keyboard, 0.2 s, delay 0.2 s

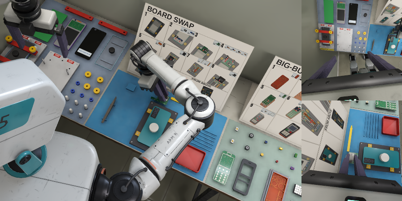R 130 1145 567, 38 91 -18, -42 0 -91, 18. L -274 863 578, 0 100 0, 98 0 -20, 128. Base. Camera 2031, 6 90 43, 100 -7 0

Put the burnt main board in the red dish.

R> d18 r4 s38 x17
